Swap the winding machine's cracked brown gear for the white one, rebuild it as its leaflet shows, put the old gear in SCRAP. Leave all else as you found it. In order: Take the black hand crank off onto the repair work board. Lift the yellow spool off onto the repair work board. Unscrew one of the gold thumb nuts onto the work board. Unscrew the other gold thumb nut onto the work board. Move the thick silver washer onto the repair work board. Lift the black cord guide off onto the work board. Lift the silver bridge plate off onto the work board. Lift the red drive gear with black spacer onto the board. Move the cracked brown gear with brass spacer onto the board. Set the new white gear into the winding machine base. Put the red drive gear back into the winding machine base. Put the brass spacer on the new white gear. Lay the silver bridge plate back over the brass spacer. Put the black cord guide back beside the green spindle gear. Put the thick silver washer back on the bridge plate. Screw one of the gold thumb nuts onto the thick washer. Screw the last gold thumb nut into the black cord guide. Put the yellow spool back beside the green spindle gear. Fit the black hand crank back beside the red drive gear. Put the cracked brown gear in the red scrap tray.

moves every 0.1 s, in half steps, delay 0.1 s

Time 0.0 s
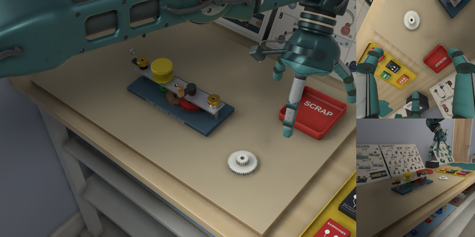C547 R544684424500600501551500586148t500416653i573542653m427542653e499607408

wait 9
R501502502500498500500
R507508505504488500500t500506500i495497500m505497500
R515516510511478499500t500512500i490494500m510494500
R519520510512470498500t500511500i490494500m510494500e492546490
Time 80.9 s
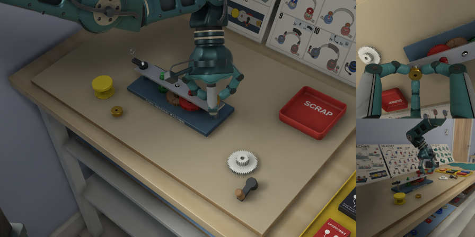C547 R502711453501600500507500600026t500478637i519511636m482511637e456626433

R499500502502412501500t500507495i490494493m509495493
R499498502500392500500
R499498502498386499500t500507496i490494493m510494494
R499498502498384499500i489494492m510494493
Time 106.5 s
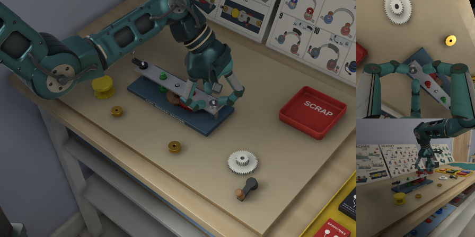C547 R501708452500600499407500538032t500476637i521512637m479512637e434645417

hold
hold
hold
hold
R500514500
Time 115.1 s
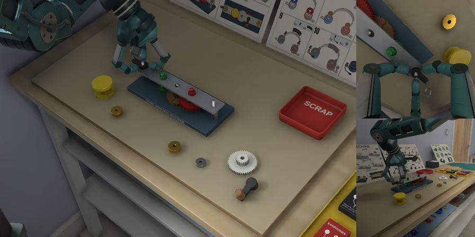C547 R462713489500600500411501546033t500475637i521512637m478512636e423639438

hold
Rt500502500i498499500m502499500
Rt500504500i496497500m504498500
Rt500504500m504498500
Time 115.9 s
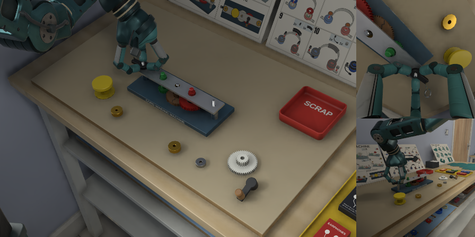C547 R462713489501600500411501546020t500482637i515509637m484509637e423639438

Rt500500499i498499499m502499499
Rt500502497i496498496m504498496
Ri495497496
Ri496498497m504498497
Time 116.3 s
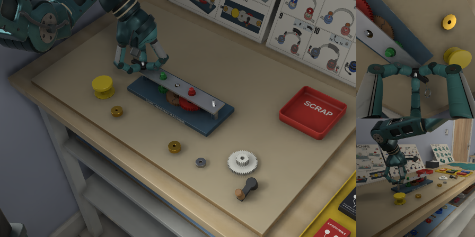C547 R462713489501600500411501546018t500482636i514508636m485509636e423639438

Rt500502499
hold
hold
R500476503
R497452503
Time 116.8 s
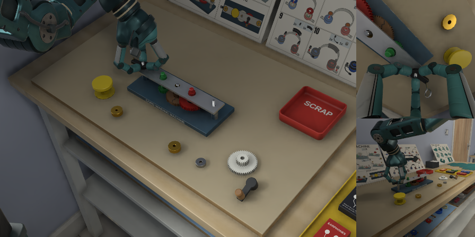C547 R462713489501600500411501546018t500482636i514508636m485509636e423639438

R482448503500494500500
R462458504500488500500
R431480509500478500500
R403504514499470502500
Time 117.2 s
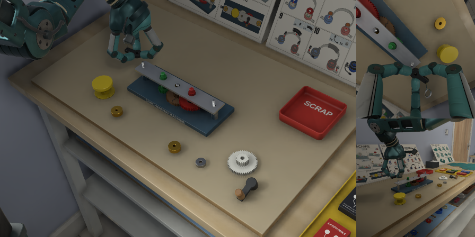C547 R458704490501600500409501542018t500482636i514508636m485509636e421641435

R391520517499464502500
R392530518500464500500
R400546515500468500500
R415562514502472501500
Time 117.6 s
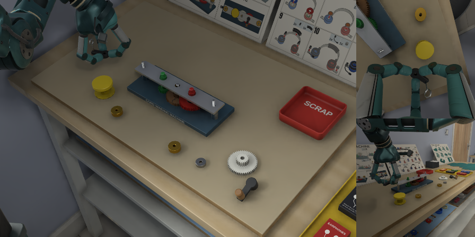C547 R437707493501600500402501519018t500482636i514508636m485509636e411644432

R440574509500480503500
R466576505500488503500
R486560504
R496540502
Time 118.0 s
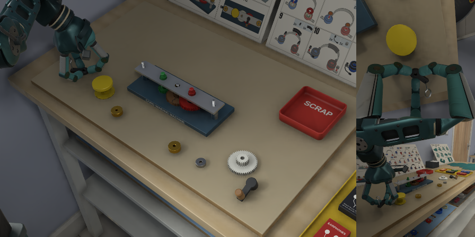C547 R424721495500600499400500504018t500482636i514508636m485509636e406643434

R500518500
hold
hold
Rt500501500i497498499m503498499
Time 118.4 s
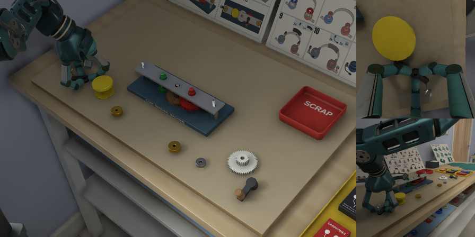C547 R423726495500600500400500504018t500482636i514508636m485509636e406642436

Ri499499500m501499500
Rt500499500i501500500m499500500
Ri501501500m499501500
Rt500498500i502501500m498501500
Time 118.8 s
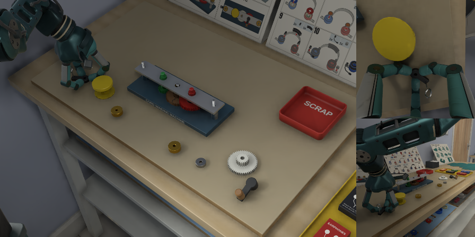C547 R423726495500600500400500504019t500482636i515509636m485509636e406642435

Rt500497500i502501500m497501500
R500502500t500495500i504503500m496503500
Rt500495500i505503500m495503500
Rt500495501
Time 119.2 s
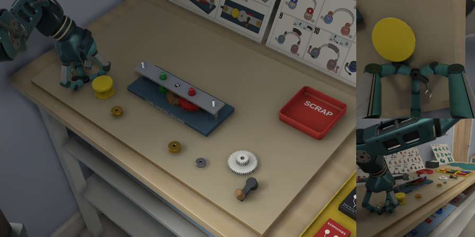C547 R423726495500600500400500504025t500478635i517510635m482510635e406642436

Ri503502501m497502501
R500496500
R500474500
R506448500t500497500i503502500m497502500
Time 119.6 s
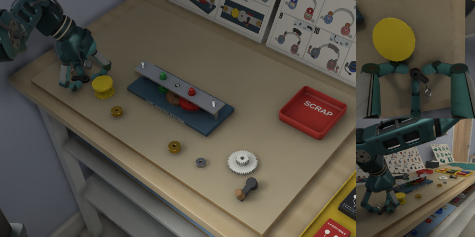C547 R423726495500600500400500504033t500475636i521512636m479512636e406643435

R525426492500502500500t500493501i508504501m493504501
R548418481500504500500t500490506i512507508m489506508
R574430472500506500500t500489510i511507511m489506511
R592454466498508499500t500493508
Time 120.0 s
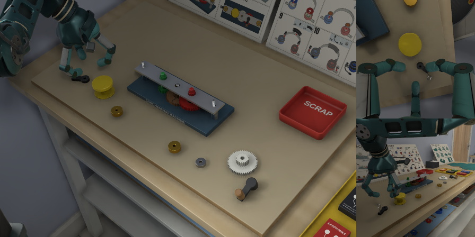C547 R430710493500600501400500506052t500466640i530517641m470517641e408646429

R604474462498510499500
R608484461500510500500
R606488459500508500500
R606488459498508499500
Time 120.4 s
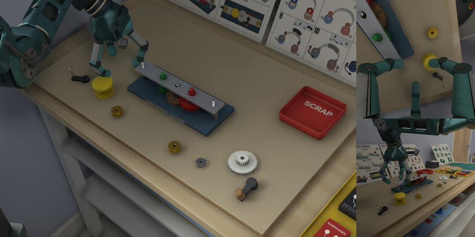C547 R451705485499600500401499512063t500461647i535520647m465520647e414647424

R608488461498510499500t500498500
R606490462500510497500
R597502464500508497500t500499501
R583512468500506500500
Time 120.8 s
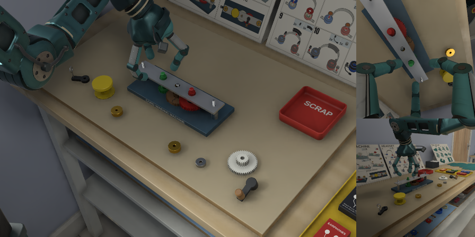C547 R474703477500600500402500519064t500460647i535520647m465520647e422647423

R554520480500504500500
R528522489
R510514498500502497500
hold
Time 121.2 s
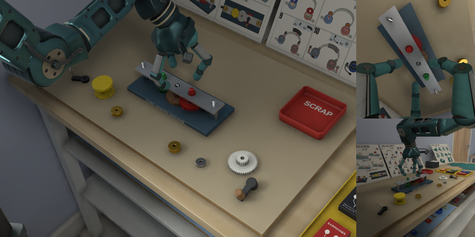C547 R484707473499600500402499521064t500460647i535520647m465520647e428645423

hold
hold
R498502499
hold
hold
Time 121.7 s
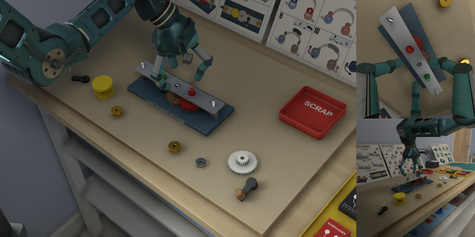C547 R484707473500600500402500522064t500460647i535520647m465520647e428645423

hold
R500516500
R500532500
R500534500
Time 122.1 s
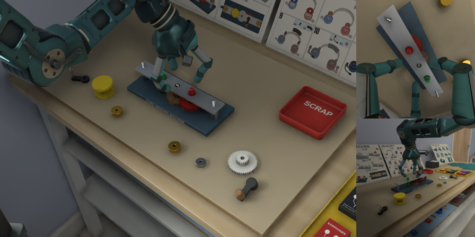C547 R484710473500600500402500522064t500460647i535520647m465520647e428645423

R500528500
R498516499
hold
hold
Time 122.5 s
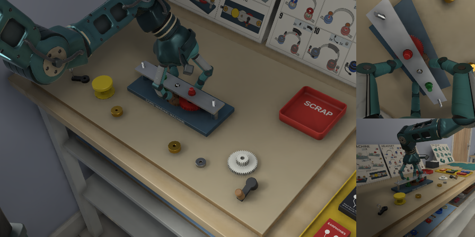C547 R484715473500600500402500522064t500460647i535520647m465520647e428645424

Rt500502497i497499496m503498496
Rt500507493i493496490m508496490
Rt500511491i496498497m504498497
Rt500505499i497499501m502499501
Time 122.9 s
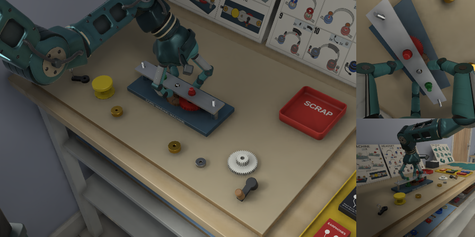C547 R484715473500600500402500522053t500465642i530518641m470517641e428645424

Ri495497502m504498502
Rt500501502i493496499m506497499
Rt500502499i493496497m506497498
Rt500503498m505497497
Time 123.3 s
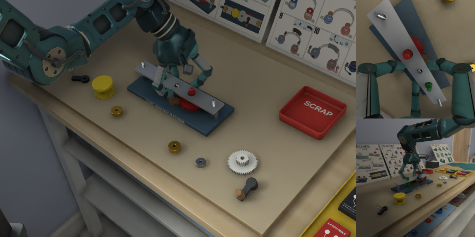C547 R484714473500600500402500522050t500467643i530517644m472516643e428645424

hold
Rt500502499
Ri493496497
R500496500m503498499
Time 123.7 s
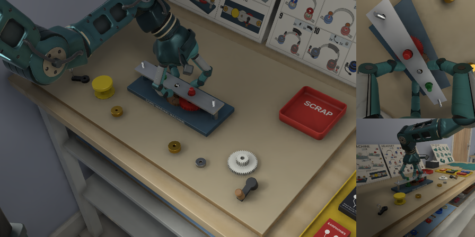C547 R484715473500600500402500522049t500468642i530517643m473515642e428645424

R500474500
R498450499
R492440491
R481448479
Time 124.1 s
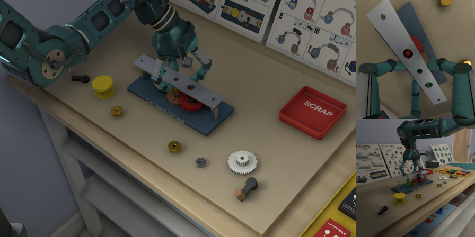C547 R483708473500600500402500522049t500468642i530517643m473515642e428645423

R463482460
R447520442500498500500
R438550431
R440562432
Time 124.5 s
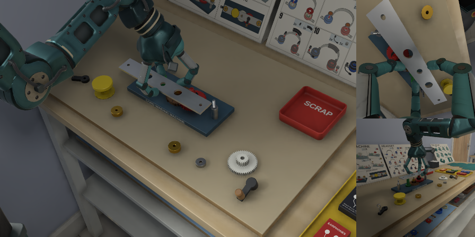C547 R475707463501600500402501521049t500468642i530517643m473515642e421649414

R447564442
R458558454
R475548474
R491534489
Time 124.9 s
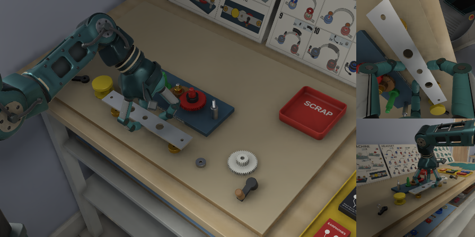C547 R465719452500600500402500521049t500468642i530517643m473515642e412653401

R498518499
hold
hold
Rt500502499
